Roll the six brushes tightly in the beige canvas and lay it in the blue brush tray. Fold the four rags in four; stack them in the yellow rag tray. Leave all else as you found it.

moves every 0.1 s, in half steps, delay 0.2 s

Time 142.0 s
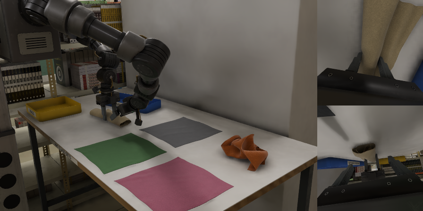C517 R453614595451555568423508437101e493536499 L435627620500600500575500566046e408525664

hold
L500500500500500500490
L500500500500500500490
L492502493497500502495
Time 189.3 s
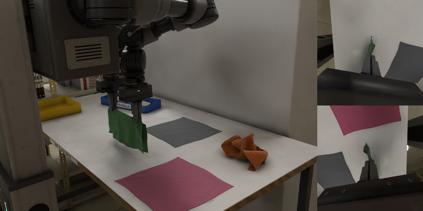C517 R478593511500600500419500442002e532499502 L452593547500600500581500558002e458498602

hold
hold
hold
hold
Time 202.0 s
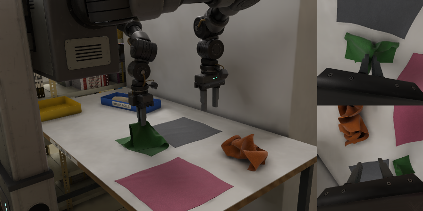C517 R545588524500600500419500441047e557486473 L480606541501600500559499420010e467504591

L491450505
L490450503
L490452503
L490462503501500502500
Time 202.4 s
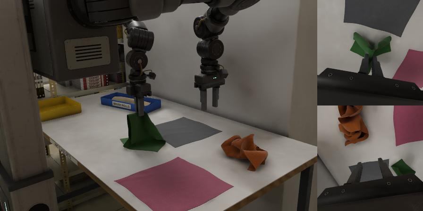C517 R545588524500600500419500441047e557486473 L478596542500600500559499420010e467496593

L494472502
hold
L500494500
hold
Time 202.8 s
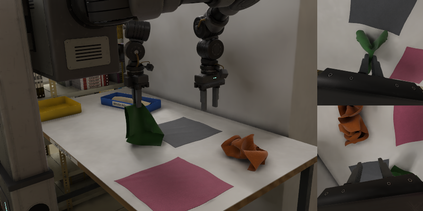C517 R544588524500600500419500441047e557486473 L477588543500600500559500420010e466489594

hold
hold
hold
hold
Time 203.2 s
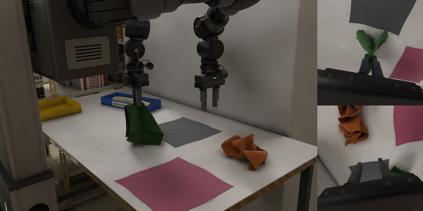C517 R545588524500600500419500441047e557486473 L477588543500600500559500420010e466488594

L500502500500500500495
L506508505
L513516510
L522526516
L528532519
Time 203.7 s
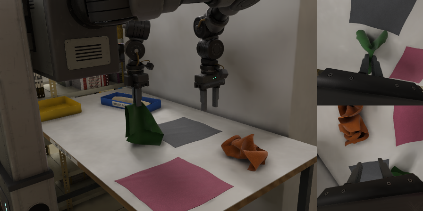C517 R545588524500600500419500441047e557486473 L477588543500600500559500419009e466489594

L530534520e498518504
L530536520
L529538518
L527538515
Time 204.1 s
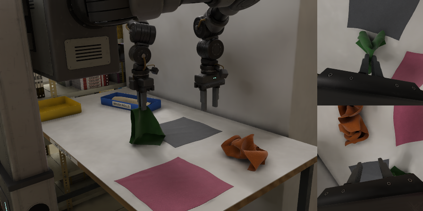C517 R545588524500600500420500441047e557486473 L482594546500600500559500420009e465493595

L522540516
L522542516
L522544516
L521544514
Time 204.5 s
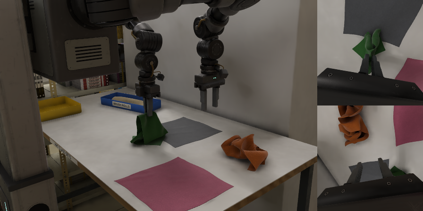C517 R545588524500600500419500441047e557486473 L488603550500600500559500420009e465500595

L520542512
L520544512
L519544515
L519542515
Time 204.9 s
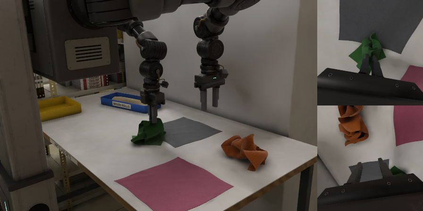C517 R545588524500600500419500441047e557486473 L492610553500600500559500419009e465505594

L516534511
L512524506
L507514502
hold
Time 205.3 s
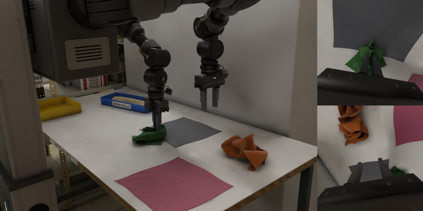C517 R545588524500600500419500441047e557486473 L495619555500600500559500420009e465511592

hold
hold
hold
hold
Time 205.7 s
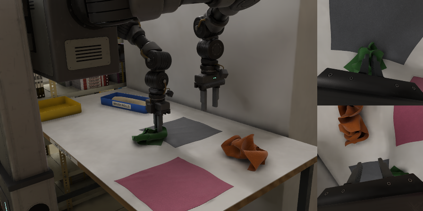C517 R545588524500600500419500441047e557486473 L496620556500600500559500420009e465512592

hold
L500498500500500500517
L500492500500500500521
L500478500
L497462500500498500500e502468506
L494444499500490500500e497454515
R497500500500500500497 L490436500500482500500e493452518
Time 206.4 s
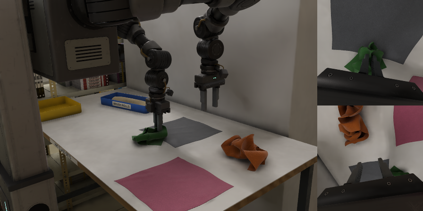C517 R545588524500600500419500441047e557486473 L496619556500600500559500419009e465511592

R488504501 L488452501500476500500
R477506503 L485474504500474500500
R467512503500500500497 L482490506500470500500
R460514503500500500495 L481490508500466500500
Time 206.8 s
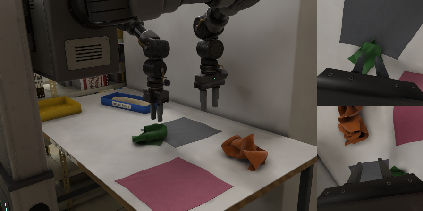C517 R544588524500600500419500441043e557486474 L495608556500600500567500426030e464503595

R456514502500500500496 L479488509500462500500
R454514503500500500495 L478488507500462500500
R454514503 L478488507500460500500
R454514503500500500496 L476490506500462500500
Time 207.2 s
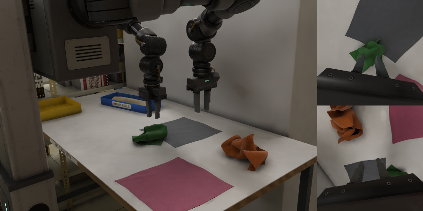C517 R537590525500600500419500441036e555489476 L491606557500600500582500443030e461503598

R455516504 L478494507500462500500
R455516504 L476496506498460501497
R456518506 L476498506498460501500
R456518506501500502500e483514523 L474500505498460501500e483504513
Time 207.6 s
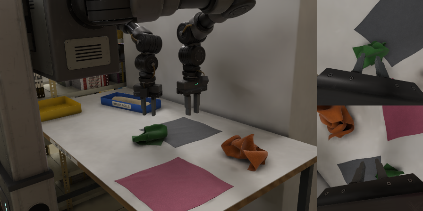C517 R528593525500600500419500441030e553492480 L487604559501600500594499467030e457503602

R456520509 L474502502497462500500e481502515
R459520509504500502500 L476504501497462500500
R457522510 L476506501496462498500
R459522512505500504500 L476508501496462498500
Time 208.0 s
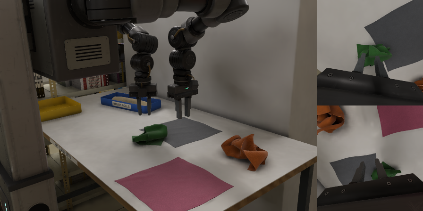C517 R519597527500600501419500441030e550495485 L482603560500600499600500494027e454504605

R458522515 L476510501494462499500
R460524513502500503500 L474512500494462499500
R460524513502500503500 L474512500494460499500
R460524511505500504500 L476512501497460500500
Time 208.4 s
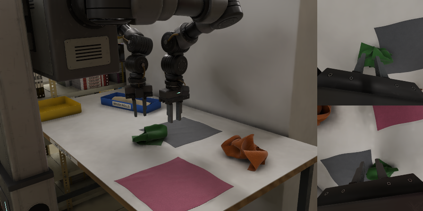C517 R511601529498600503419500441030e547500488 L477605560502600496598499520027e448507608

R461522512 L476512498497460500500
R461522512504500502500 L476512498496462498500
R469518512502500503500 L480510500496470498500
R476512508 L483508501497480500500
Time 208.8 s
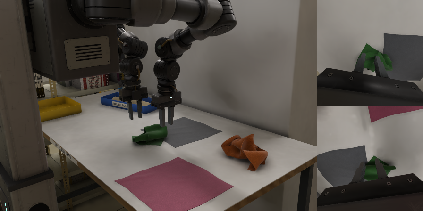C517 R503606531496600505419500441030e543505491 L472608560504600494589499545027e443511611

R487506503 L493504501498490501500
hold
hold
hold
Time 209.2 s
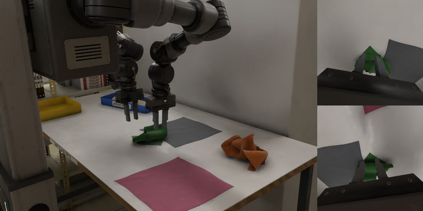C517 R498609533495600506419500441030e540508494 L469609560505600493581500559027e439513613

hold
R500512503499502498497 L490506510503494500500
R498526504496504495500e481514515 L480514520505488504500
R495542506494506495500e468522525 L469524529508482507500
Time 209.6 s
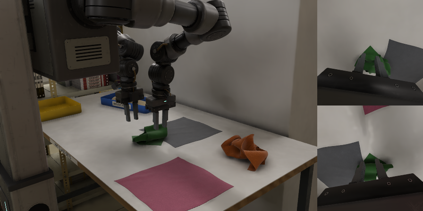C517 R498609533495600507419500441030e541508493 L469609560505600493581500559027e439513613

R493548508492508493500 L465528533508478507500e486506505
R495544506491508495500 L468524530506480505500e486504505
R496534505494506495500 L477516523505486504500e488504504
R496528508 L489508511502492503500e492504503
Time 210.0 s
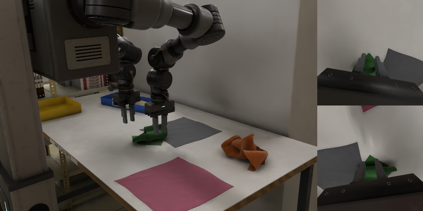C517 R497616534498600503417500444027e535512497 L464613565502600497574500567027e436515614

R495528509e484532502 Le497504500
R491528512e485542497
R493526513e485538497
R495520509
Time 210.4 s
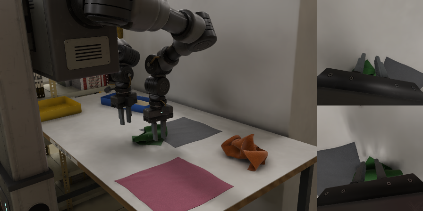C517 R497622536500600500416500446027e531518500 L461615568500600500569500573027e434515614

R498514504
R500510500
R500510500
hold
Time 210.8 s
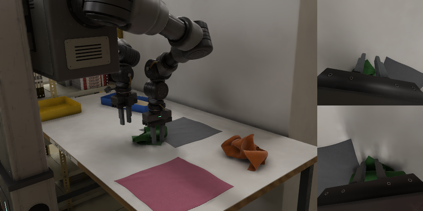C517 R495627538500600500416500446027e528523499 L461615568500600500569500573027e434515614

hold
R500504500500502500494
hold
R499504498500500500500
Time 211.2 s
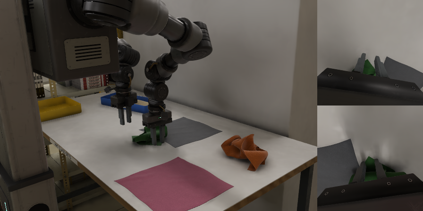C517 R496628538500600500416500446026e528524499 L461615568500600500569500573027e434515614

hold
R500504497500500500496
hold
hold
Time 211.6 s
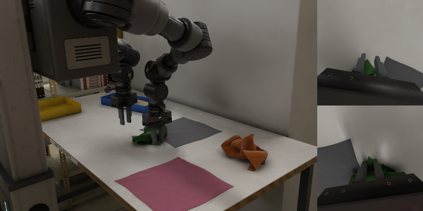C517 R495628538500600500416500446017e528524499 L461615568500600500569500573027e434515614

hold
R502504499500500500495
hold
hold
hold
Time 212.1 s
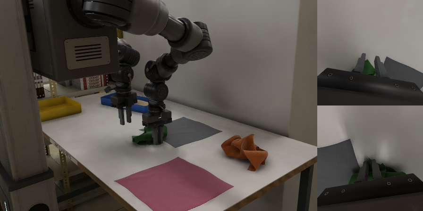C517 R495628538500600500416500446012e528524499 L461615568500600500569500573027e434515614

R502504499499500498494
R502504499499500498494
R500504500500500500495
hold
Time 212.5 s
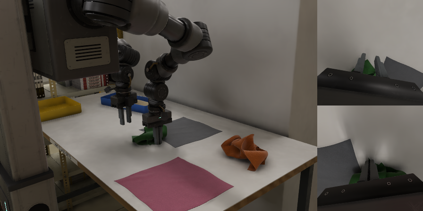C517 R495628538500600500416500446003e528524499 L461615568500600500569500573027e434515614

hold
hold
hold
hold
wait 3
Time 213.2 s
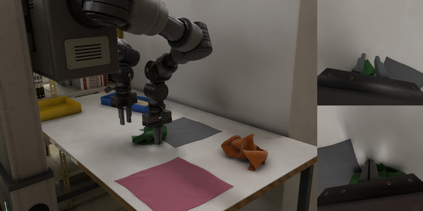C517 R495628538500600500416500446002e528524499 L461615568500600500569500573027e434515614

hold
R507502489 L505502496
R513498477500498500500 L508504491
R521496466 L513506485500498500500
R524492459498496501500 L517508482500496500500
R525490458 L518508481500496500500
R525488460500496500500 L515508481500496500500
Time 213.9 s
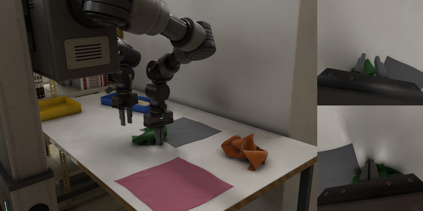C517 R497627534500600501416501446002e531523497 L462616567500600500569500573027e436516613

R520490467e528484481 L513506485
R514492476e519486488 L510504490
R507496487
hold
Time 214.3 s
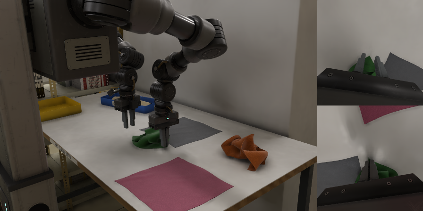C517 R502625527500600501417500444002e538521491 L465618563500600500567500575027e440518610

hold
hold
hold
L507510492
L513520485
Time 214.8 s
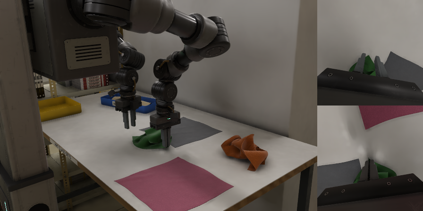C517 R503625525500600500417500444002e540520490 L466618562500600500567500575027e441519610

L520530477
L523534474
L521530478
L513522485
